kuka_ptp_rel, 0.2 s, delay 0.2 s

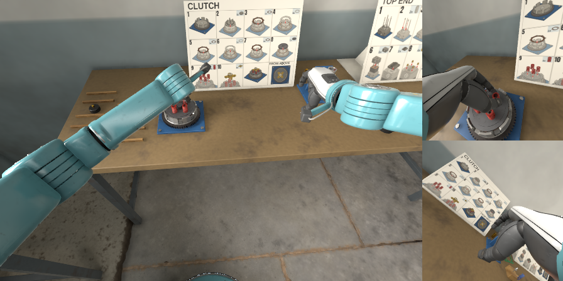R joints 91 66 -97 121 13 -59 86, 584 -294 942, 45 -5 -89, 89 -5 45, 39, tips 15 9 125, 15 84 125, 6 43 74. L joints 67 8 -60 73 10 -81 107, 678 50 872, 34 -33 -88, -70 -71 0, 3, tips 16 -34 124, 16 -61 125, 7 -44 63. Torso joints 255. Base. Camera 164 -5 1302, 61 -4 -79, -7 -100 0

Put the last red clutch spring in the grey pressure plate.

R: GRIP(39.8)
L: PTP_REL {A1 0.04, A2 0.01, A3 0.02, A4 0.06, A5 0.03, A6 -0.08, A7 -0.03}
L: GRIP(0.0)
